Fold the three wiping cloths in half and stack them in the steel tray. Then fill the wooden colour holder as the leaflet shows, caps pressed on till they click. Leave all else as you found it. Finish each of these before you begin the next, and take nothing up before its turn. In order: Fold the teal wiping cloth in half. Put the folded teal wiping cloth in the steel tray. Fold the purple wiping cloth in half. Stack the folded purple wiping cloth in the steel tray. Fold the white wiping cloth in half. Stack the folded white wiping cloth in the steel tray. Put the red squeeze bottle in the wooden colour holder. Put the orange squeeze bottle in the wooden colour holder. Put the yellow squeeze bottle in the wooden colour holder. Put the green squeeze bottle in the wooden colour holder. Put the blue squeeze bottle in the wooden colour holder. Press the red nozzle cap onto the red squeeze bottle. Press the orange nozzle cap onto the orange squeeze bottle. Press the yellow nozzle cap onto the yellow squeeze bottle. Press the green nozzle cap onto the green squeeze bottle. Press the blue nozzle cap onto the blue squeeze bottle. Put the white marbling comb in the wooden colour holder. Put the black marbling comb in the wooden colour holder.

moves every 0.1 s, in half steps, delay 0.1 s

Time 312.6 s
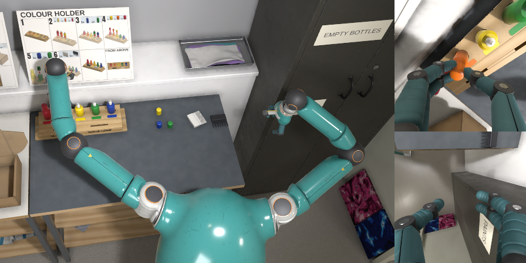C556 R616825482495597525482474595053t500464645i512534647m488534647e677805439 L401850506492600505582509444009t500512642i512486646m488484646e431817438

L499508498
L500506500t500481491i500517493m500518493
L500504500t500493497i500506498m500506498
Lt500501500i500499500m500499500
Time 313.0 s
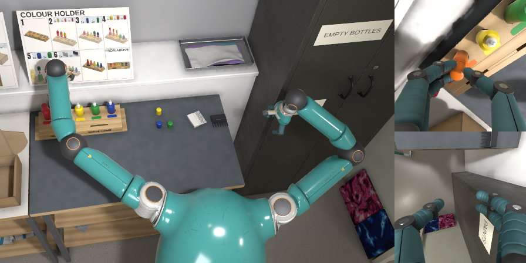C556 R616825482495597525482474595053t500464645i512534647m488534647e677805439 L401852506492600505582509444010t500512643i512486646m488484646e431817438

Lt500502500i500498500m500498500
Lt500503500i500497500m500497500
Lt500504500i500496500m500496500
Lt500508501i500492500m500494500
Lt500508502m500496500
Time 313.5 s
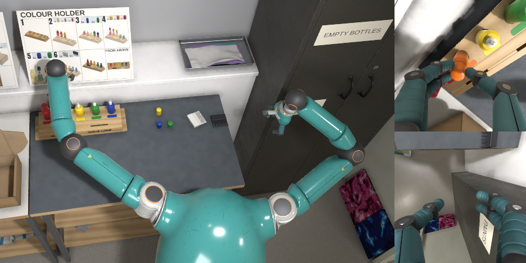C556 R616825482495597525482474595053t500464645i512534647m488534647e677805439 L401852506492600505582509444019t500517643i512482646m488480646e431817438

hold
hold
Lt500502501i500499501
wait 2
L502486499t500501500m500499500
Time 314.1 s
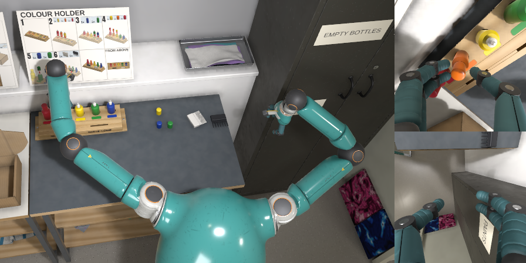C556 R616825482495597525482474595053t500464645i512534647m488534647e677805439 L401852506492600505582509444032t500525645i512475647m488476646e431817438

L506474498t500501500
L520468497i500499500m500499500
L536468494500502500500t500501500
L558472490500506500500
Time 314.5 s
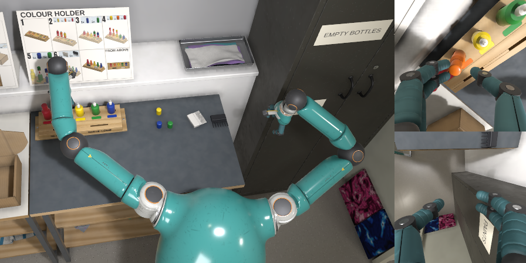C556 R616825482495597525482474595053t500464645i512534647m488534647e677805439 L404847505492600505582509444033t500526645i512475647m488476646e431816438

L575482491498508501500
L584490498498510501500
L584496504497512499500
L586500510497512499500
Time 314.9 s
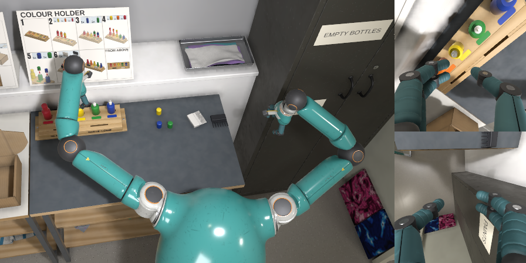C556 R616825482495597525482474595053t500464645i512534647m488534647e677805439 L421843505491599505578510438034t500526645i512475647m488475646e430815435

L585502513499512498500e510494516
L586502515499512498500e513492519
L586502515497512499500
L586502515497514499500
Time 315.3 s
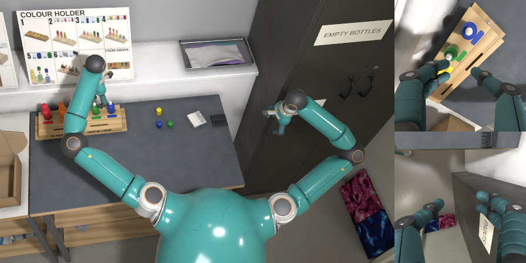C556 R616825482495597525482474595053t500464645i512534647m488534647e677805439 L440843508492600505572509431034t500526645i512475647m488475646e432814438

L586502515499514498500
L585502513500512500500
L585502513500512500500
L584504515497512499500
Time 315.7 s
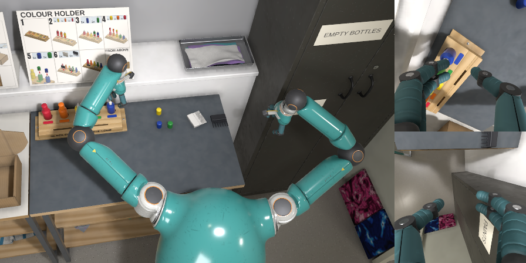C556 R616825482495597525482474595053t500464645i512534647m488534647e677805439 L459844511492600505565509424034t500526645i512475647m488475646e436814445

L582508516497512499500e535494539
L579518519500510500500e531488529
L573526521500510500500e531494529
L568534525500510500500e536502536
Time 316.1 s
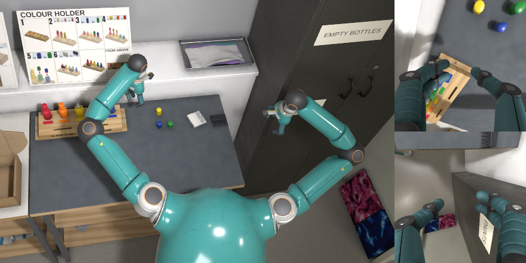C556 R616825482495597525482474595053t500464645i512534647m488534647e677805439 L476846515493600504558508419034t500526645i512475647m488475646e443813453

L567544529500508500500
L566548530499508498500
L561548528499508498500
L554548521
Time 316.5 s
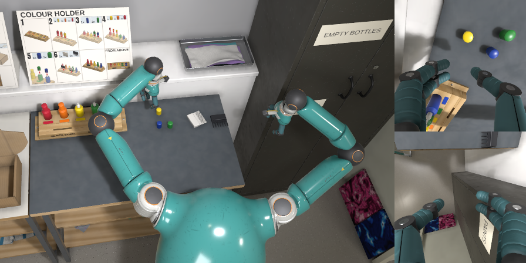C556 R616825482495597525482474595053t500464645i512534647m488534647e677805439 L491856522494600504552507415034t500526645i512475647m488475646e452815461

L544544516500502500500
L530538508
L520528503
L509514501
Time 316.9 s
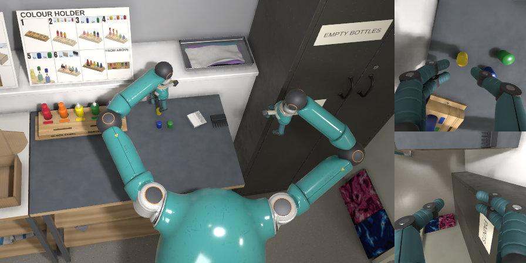C556 R616825482495597525482474595053t500464645i512534647m488534647e677805439 L500865525493600504551507414034t500526645i512475647m488475646e458819466

hold
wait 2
L500502500i500501500
L500506500t500499500
L502510499m500501500
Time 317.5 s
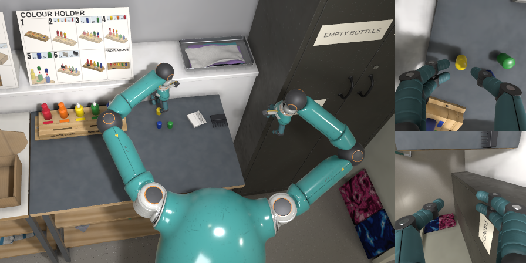C556 R616825482495597525482474595053t500464645i512534647m488534647e677805439 L500866525494600504551507414034t500526645i512475647m488475646e458820467

L502514499m500499500
L502518499t500496499i500504499m500503500
L502520499t500498500i500502500m500502500
L504518499t500496499i500504499m500503499
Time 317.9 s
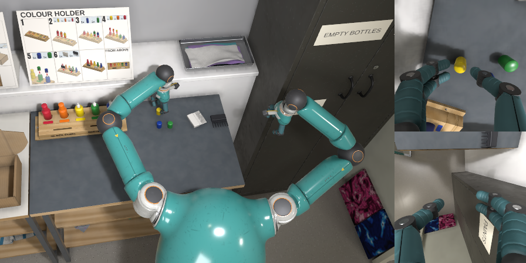C556 R616825482495597525482474595053t500464645i512534647m488534647e677805439 L501869525493600504551507414032t500525645i512476647m488476646e458822467

L504514499t500500501i500501500m500501500
L502512499
L500508500
L500504500
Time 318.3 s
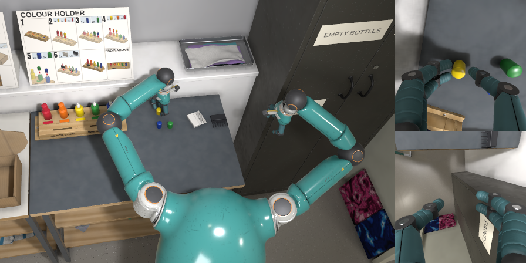C556 R616825482495597525482474595053t500464645i512534647m488534647e677805439 L501873525494600504551507414027t500523646i512479646m488478646e457823467

hold
hold
Lt500495499i500504500m500503500
Lt500494499i500511500m500511500
Lt500494499i500510500
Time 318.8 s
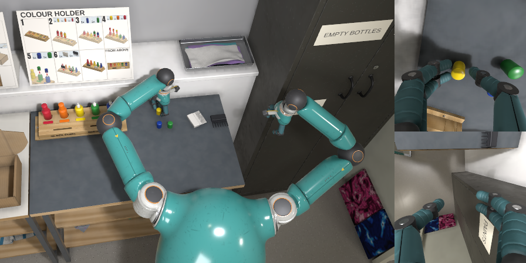C556 R616825482495597525482474595053t500464645i512534647m488534647e677805439 L501873525494600504551507414027t500522646i512479646m488478646e457823467

Lt500495500i500505500m500505500
Lt500495499i500503499m500503499
Lt500483493i500511495m500511495
Lt500474486i500520490m500520490
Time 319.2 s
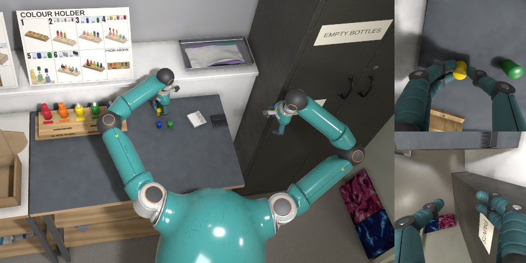C556 R616825482495597525482474595053t500464645i512534647m488534647e677805439 L501873525494600504551507414015t500518646i512486647m488485647e457823467

Lt500473485i500520490m500523489
Lt500473485i500520491m500524489
Lt500473485m500525488
hold
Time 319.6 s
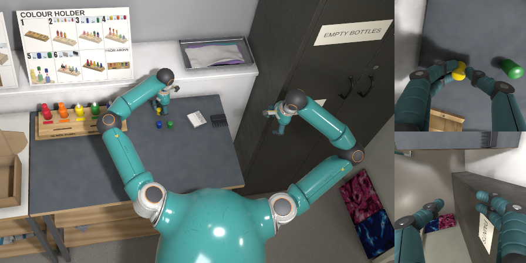C556 R616825482495597525482474595053t500464645i512534647m488534647e677805439 L501873525494600504551507414010t500515644i512490645m488485646e457823467

hold
L501488497
L502472493
L500454489
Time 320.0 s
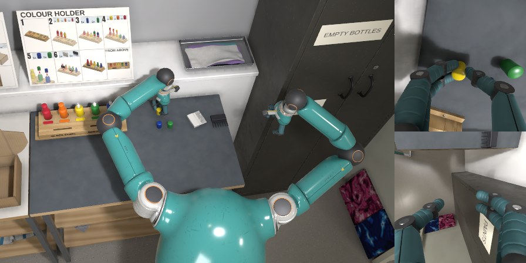C556 R616825482495597525482474595053t500464645i512534647m488534647e677805439 L501872525494600504551507414010t500515644i512490645m488485646e457823467

L497444486
L483442481500498500500
L462444477501494502500e474470473
L445452475501490502500
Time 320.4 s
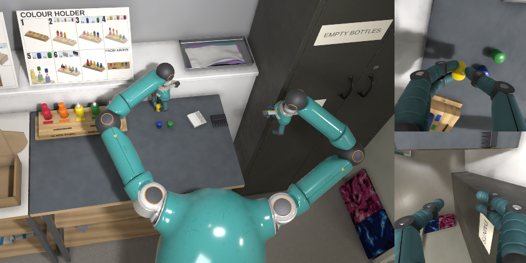C556 R616825482495597525482474595053t500464645i512534647m488534647e677805439 L500861521494600504552507415010t500515644i512490645m488485646e456818465

L431460473498486501500
L426466475498486501500
L426466475500488500500
L424468476501488502500
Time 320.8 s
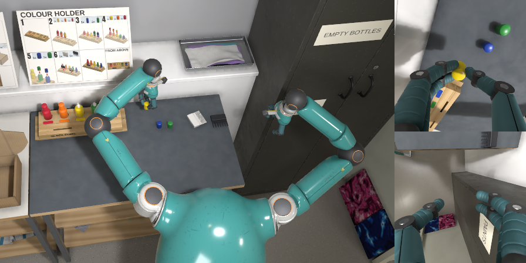C556 R616825482495597525482474595053t500464645i512534647m488534647e677805439 L486852515493600504559507420010t500515644i512490645m488485646e448814457

L423474478501488502500
L421482481500488500500
L418486482500486500500
L418490482499486503500
